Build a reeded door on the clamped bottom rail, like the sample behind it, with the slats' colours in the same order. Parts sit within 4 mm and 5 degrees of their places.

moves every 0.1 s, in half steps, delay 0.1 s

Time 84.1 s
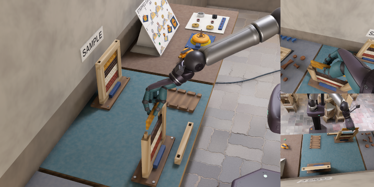C536 R507720519480584450406498535005t515536624i524556625m507556625r491540561l480538554e625653564

R503528501
R503534501
R503540501
R503554501
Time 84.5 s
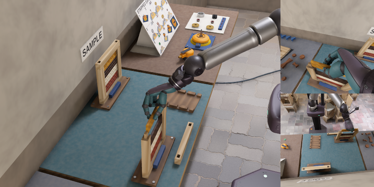C536 R507725519480584450406498535005t515536624i524556625m507556625r491540561l480538554e624654563

R503566503
R503560503
R503542503
R503522501
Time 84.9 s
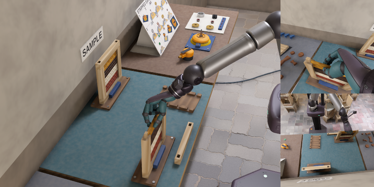C536 R507735519480584450406498534005t515536624i524556625m507556625r491540561l480538554e621656561

hold
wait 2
Rt501511496i499495498m499494497l499500500
R503496501t500504499i500498499m500498499l499500500
Rt500499500i500501500m500501500l501500500
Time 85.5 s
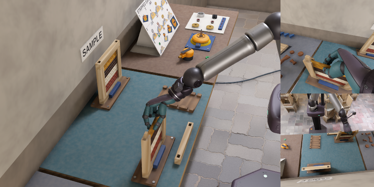C536 R507737519480584450406498535006t515535624i524556625m507556625r491540561l479537554e620657561

Rt500497500i500503500m500503500l501500500
Rt500495500i500505500m500505500
hold
Rt500499500i500504500m500504500r500500502l500500501
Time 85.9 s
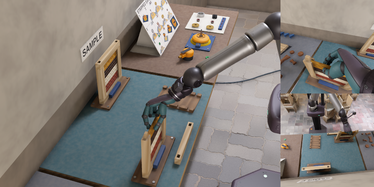C536 R507737519480584450406498535014t515531624i524560625m507560625r491540561l480537554e620656561

Ri500503500l500501503
R503480503t500490500i500512500m499512500r499500503l500500502
R503450503t500481500i500519500m499519500
R514420511r500500502l500501503
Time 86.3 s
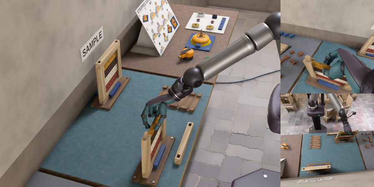C536 R507736519480584450406498535021t515529624i524565625m507565625r490540563l479538556e620656561

R534404531t500490500r500500502
R558408555i500503500
R580426578
R595450591502498499500
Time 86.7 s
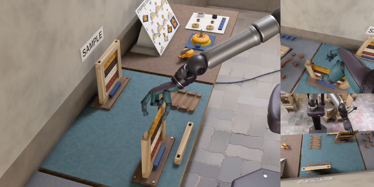C536 R512721524480584450406498535055t515512624i524581625m506582625r490540566l479539559e632649568

R602470596
R600500593501498497500
R592540585
R579578571501498497500
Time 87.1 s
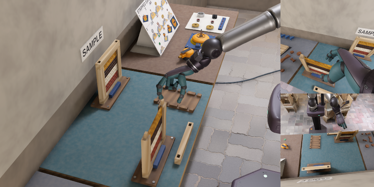C536 R528717539481585450406498534055t515512624i524582625m506582625r490540566l479539559e646643578

R565608560
R552618551
R543618542
R536616536502500499500
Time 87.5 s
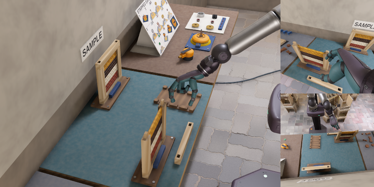C536 R537732548482585450406499533055t515512624i524582625m506582625r490540566l479539559e647643582

R533622533
R529628530501498497500e410534588
R527628525e401546590
R521620517e398556580
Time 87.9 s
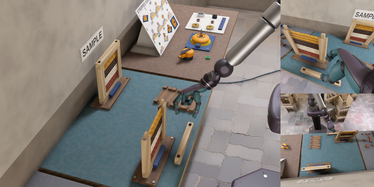C536 R543752553483586451406499533055t515512624i524582625m506582625r490540566l479539559e636646592

R515598509e413554560
R509574505e431544541
R505542502e457528522
hold
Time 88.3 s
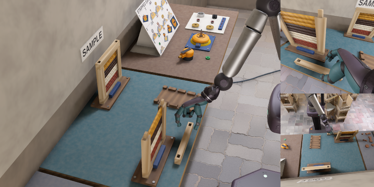C536 R545771555484586451405500532055t515512624i524582625m506582625r490540566l479539559e620656604

R503506501
hold
hold
hold
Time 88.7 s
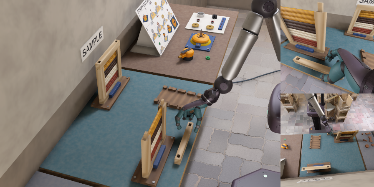C536 R545772555483586451405500532055t515512624i524582625m506582625r490540566l479539559e619656604

R498518490t500513500i500488500m500488500
R493536481
R491546476t500512500i500488500m500488500
R493540479503500501500t500509500
R495528485t500503500i500495500m500495500
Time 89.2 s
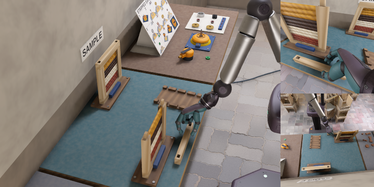C536 R544777553484586451405500532031t515524624i524570625m506570625r490540566l479539559e614660604

R500518491t500503500i500495500m500495500
R500510496t500502499i500498499m500499499
R502504499t501512497i499494498m500495498r500500498l500501499
Rt502520494i498491497m500492496r500500497l501500497
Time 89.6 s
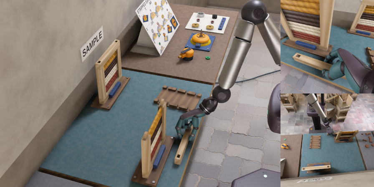C536 R543781551483586452405500532022t515528624i524565625m506565625r490540566l479539559e609662602

Rt502522493i498490497m499490496l501500497
Ri498489497m499490496r500500497l501500497
Rt502520493r500500497
Rt502519494i499490497m500491497l500500498
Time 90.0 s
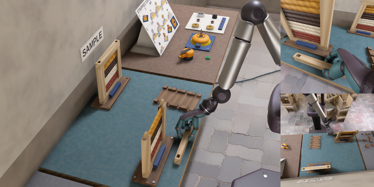C536 R543781551483586452405499532019t515530624i523564625m506564624r490540562l479539556e609663602

Rt502518494i499491497m500492497r500500497l500500498
Rt501516495i499492498l500501498
Rt501515496m500493498r500501497l500501498
Rl501499501
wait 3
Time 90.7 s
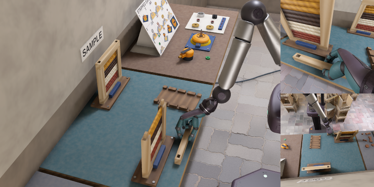C536 R543781551483586452405499532019t515530624i523564625m506564625r490541558l479539554e609663602

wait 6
R503474501
R503444501
R502406499
R503380501
